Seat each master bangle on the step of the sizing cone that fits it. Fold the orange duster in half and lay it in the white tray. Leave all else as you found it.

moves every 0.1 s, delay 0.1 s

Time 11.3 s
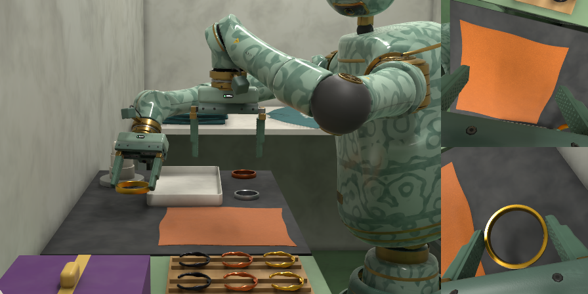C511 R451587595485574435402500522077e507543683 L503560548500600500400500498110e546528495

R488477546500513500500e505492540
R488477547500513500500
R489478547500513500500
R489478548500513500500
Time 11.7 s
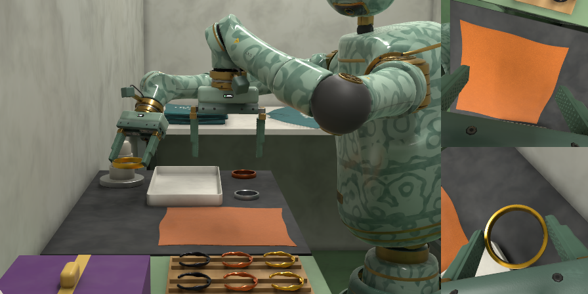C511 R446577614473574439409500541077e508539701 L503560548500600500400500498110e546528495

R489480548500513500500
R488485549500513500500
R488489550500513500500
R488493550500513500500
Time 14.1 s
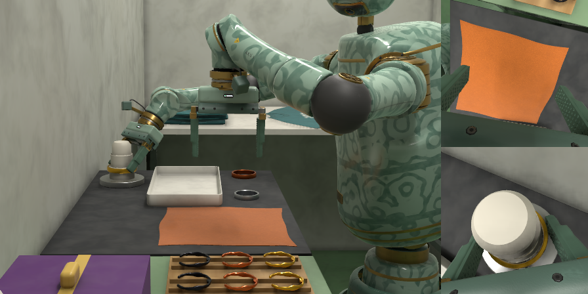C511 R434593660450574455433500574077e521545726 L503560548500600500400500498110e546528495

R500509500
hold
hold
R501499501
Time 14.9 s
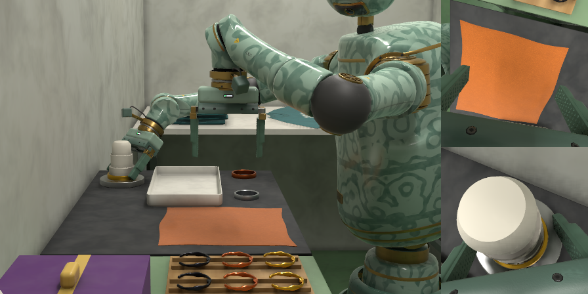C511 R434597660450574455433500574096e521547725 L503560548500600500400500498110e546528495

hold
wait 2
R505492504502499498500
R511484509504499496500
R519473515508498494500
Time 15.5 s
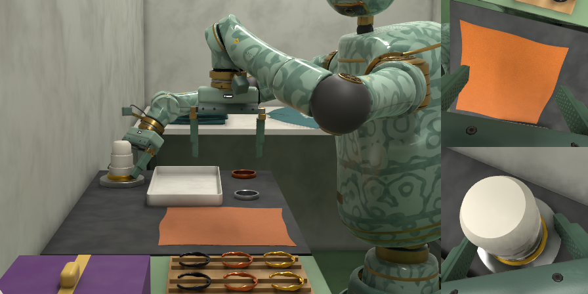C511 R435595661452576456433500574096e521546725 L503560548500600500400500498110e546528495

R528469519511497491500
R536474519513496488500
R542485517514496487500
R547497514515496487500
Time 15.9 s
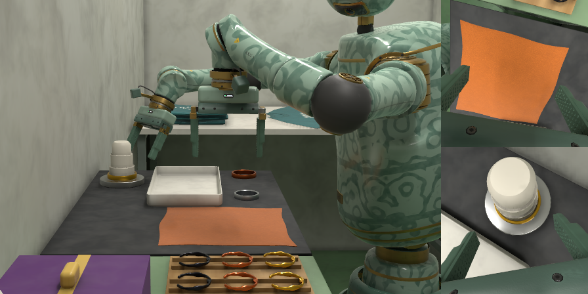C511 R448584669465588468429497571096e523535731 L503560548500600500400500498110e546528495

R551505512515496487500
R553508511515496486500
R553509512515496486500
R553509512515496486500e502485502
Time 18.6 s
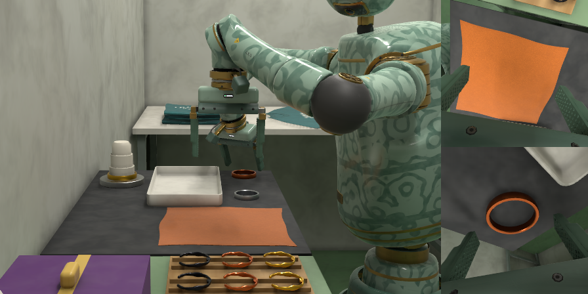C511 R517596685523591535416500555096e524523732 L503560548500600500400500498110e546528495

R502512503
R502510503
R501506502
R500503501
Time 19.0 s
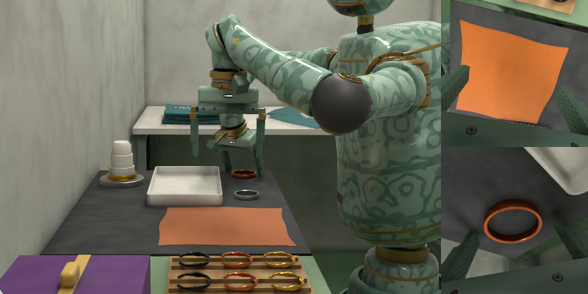C511 R518600686523591535416500555096e524525733 L503560548500600500400500498110e546528495

hold
hold
R500500500500500500460
R500500500500500500460
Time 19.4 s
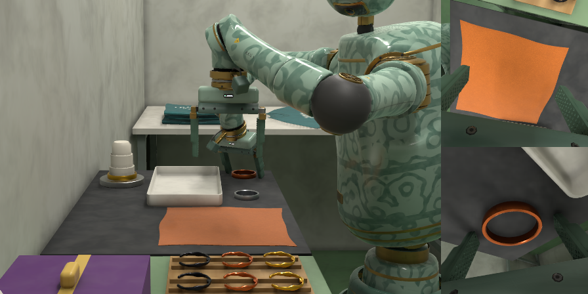C511 R518601687523591535416500555096e524526733 L503560548500600500400500498110e546528495

R501500500501500500471
hold
hold
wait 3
R499489500500497501500
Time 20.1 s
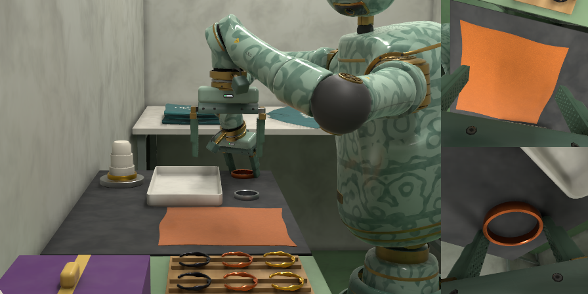C511 R518601687523590536416500555068e524526732 L503560548500600500400500498110e546528495

R496477499500493501500
R484472495500489500500
R472474492500485499500
R462478489500482500500
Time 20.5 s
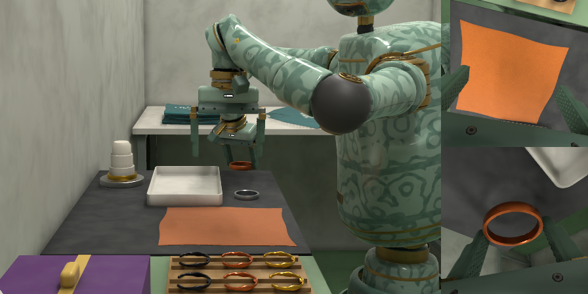C511 R516595686520591537413500549068e523520731 L503560548500600500400500498110e546528495

R458480488500481501500
R457480488500481500500
R457480488500480500500
R457481487500480501500
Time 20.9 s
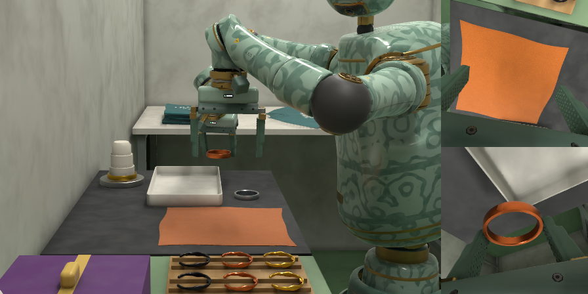C511 R497585681509591541402501521068e518511722 L503560548500600500400500498110e546528495

R457481487500481501500
R457480487500481501500
R457481487500480501500
R456482487500480501500
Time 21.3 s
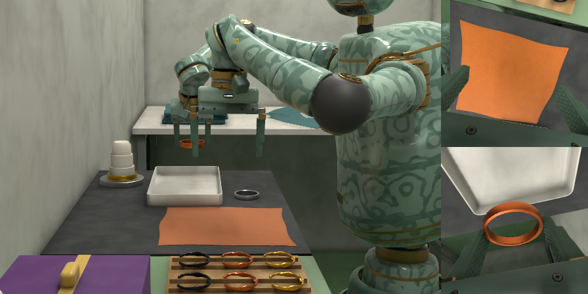C511 R479577676497591542400501493068e515505712 L503560548500600500400500498110e546528495

R456485487500480501500
R455488487499480501500
R455492486499481501500
R454496486500481501500
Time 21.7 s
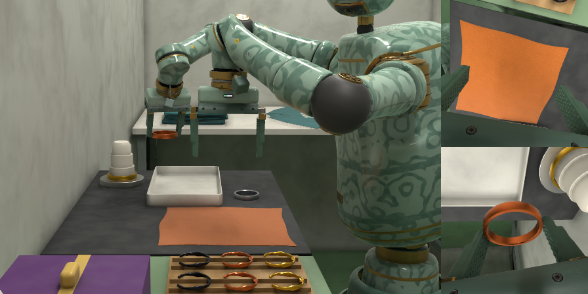C511 R459571670485591540407500464068e512502703 L503560548500600500400500498110e546528495

R455499486500481501500
R461500488500483501500
R468500490500486501500
R477500493500490501500
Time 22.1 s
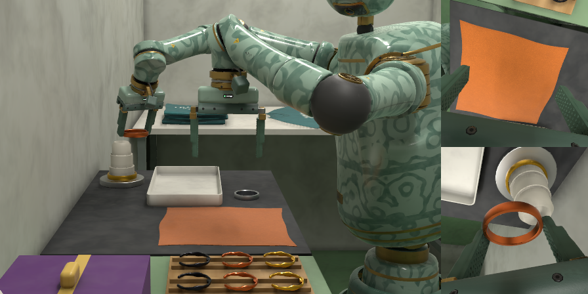C511 R441570664475591534419500441068e508506692 L503560548500600500400500498110e546528495

R486500496500494500500
R495500498
hold
R501500500
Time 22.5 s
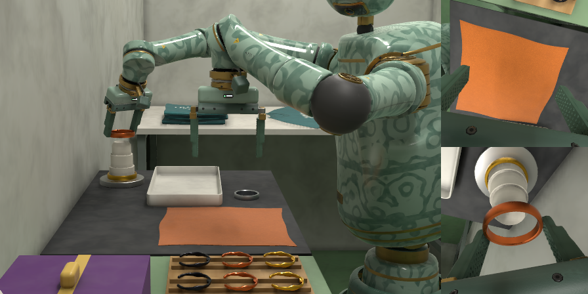C511 R434570662472591532426500433068e507509687 L503560548500600500400500498110e546528495

hold
hold
R500503502
R500507504
R500515504
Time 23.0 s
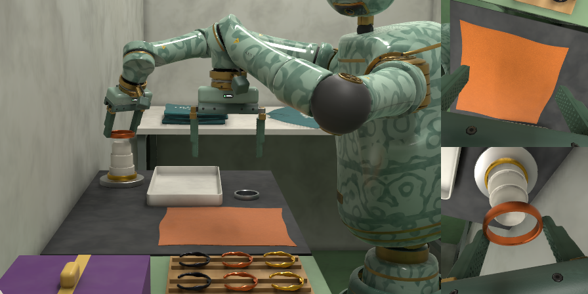C511 R434570662472591532426500433068e507509687 L503560548500600500400500498110e546528495

R500521503
R500523502
R500520501
R501518500
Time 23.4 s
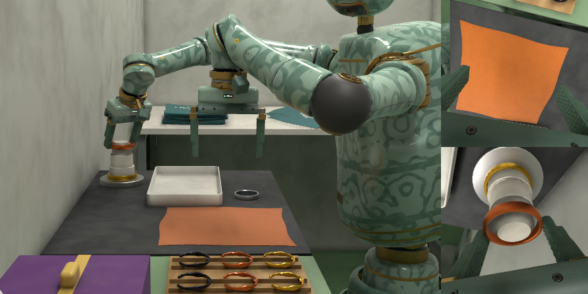C511 R433579663472591532426500433068e506514688 L503560548500600500400500498110e546528495

R500516500
R500516500
R500515500
R501511500
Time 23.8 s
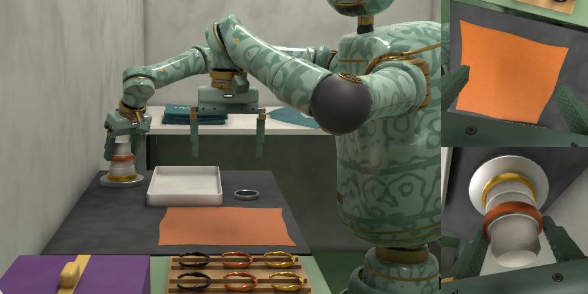C511 R433586663472591531426500433068e506518688 L503560548500600500400500498110e546528495

R501505500
R501501500
hold
hold
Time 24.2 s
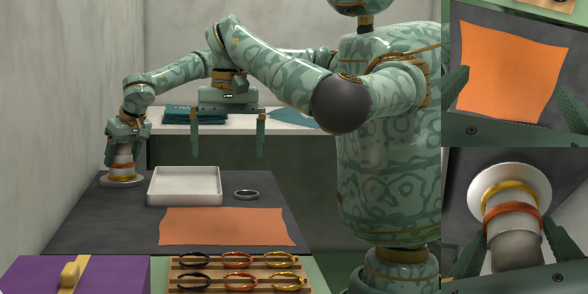C511 R433590663472591531426500433068e505520688 L503560548500600500400500498110e546528495

R501500500500500500520
hold
hold
R500499500
hold
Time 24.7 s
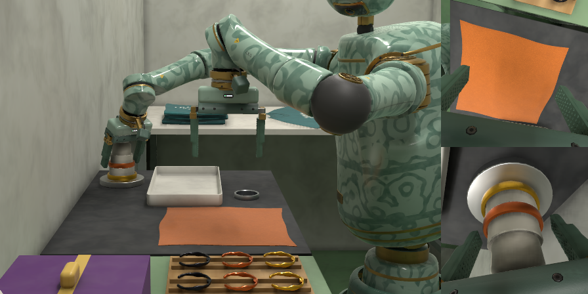C511 R433590663472591531426500433088e505520688 L503560548500600500400500498110e546528495

hold
hold
R503492498
R505483496
R509470492
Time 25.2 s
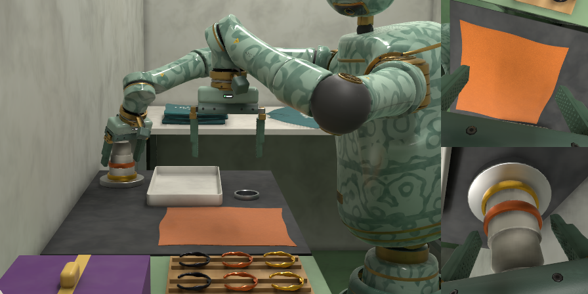C511 R434588663472591531426500433088e505520688 L503560548500600500400500498110e546528495

R514462488e504477505
R521464485
R528473483500500500500
R536487482
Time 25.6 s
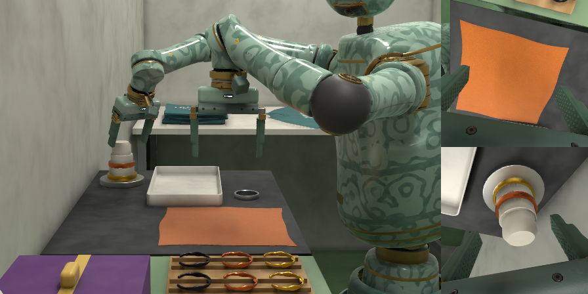C511 R439575658472591531426500433088e507510690 L503560548500600500400500498110e545529495

R543499481
R548509481
R550513480
R551515480
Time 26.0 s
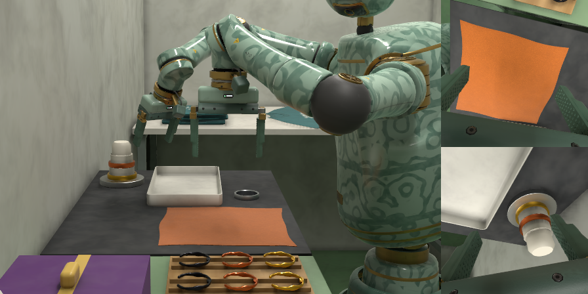C511 R456573650471590531426500433088e509504693 L503560548500600500400500498110e545528495

R552515480
R552516480
R552516480e496509488
R551518480
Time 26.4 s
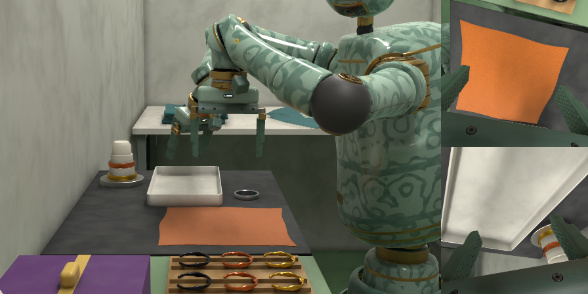C511 R480580641471590531426500433088e509504691 L503560548500600500400500498110e545528495

R550519480
R550522480
R547522481
R542520484
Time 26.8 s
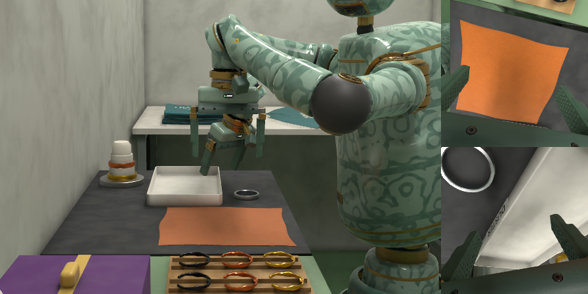C511 R502589633471591531426500433088e507509683 L503560548500600500400500498110e545528495

R534516487
R524512491
R514507495500500500500
R506503498
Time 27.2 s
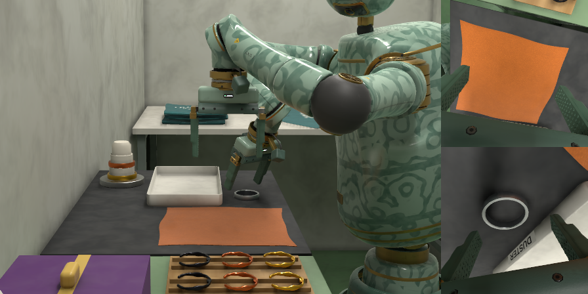C511 R514595628472591531426500433088e506515673 L503560548500600500400500498110e545528495

hold
R501500500
hold
R500500501
R500504505
R499509508
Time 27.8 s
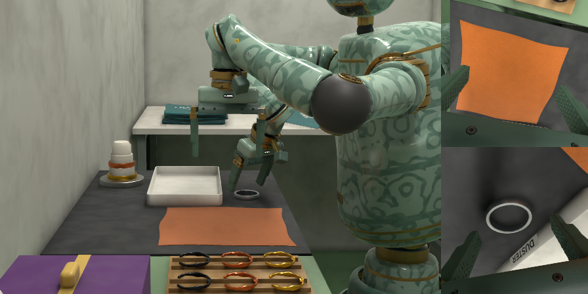C511 R515596628471591531426500433088e506516672 L503560548500600500400500498110e545528495

R499512506
R500511502e499511501
R501508500
R500505500
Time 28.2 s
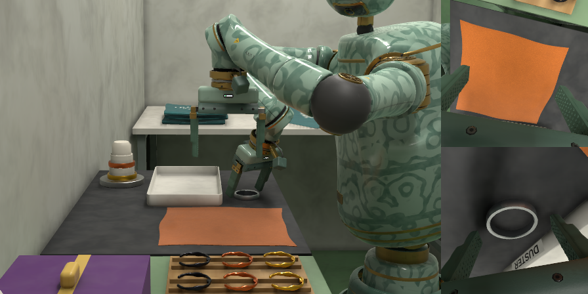C511 R515600630472591531426500433088e506519673 L503560548500600500400500498110e546528495

hold
R501501500
hold
R501501500500500500460
R500501500500500500460
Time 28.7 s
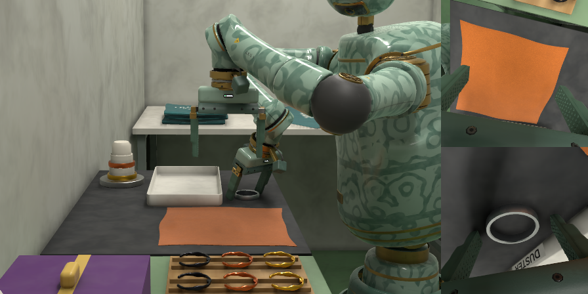C511 R515601630472591532426500433088e506520673 L503560548500600500400500498110e546528495

R500501500499500500467
hold
hold
hold
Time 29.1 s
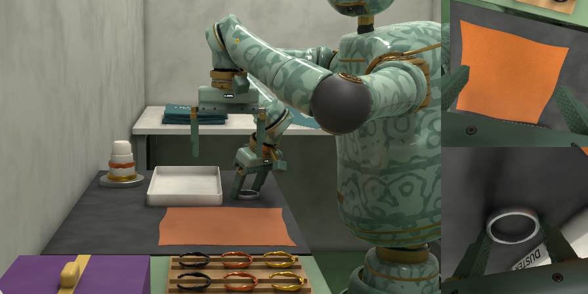C511 R515601630472591532426500433060e506520673 L503560548500600500400500498110e546528495

R500492500
R499482501
R495472503
R488466506
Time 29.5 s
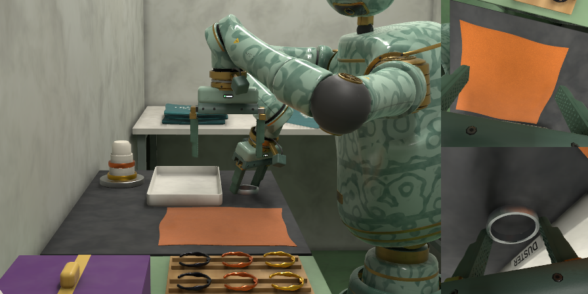C511 R514597630472591531426500433060e506518674 L503560548500600500400500498110e546528495

R474470511
R462477516
R454482520
R450482521e504491528
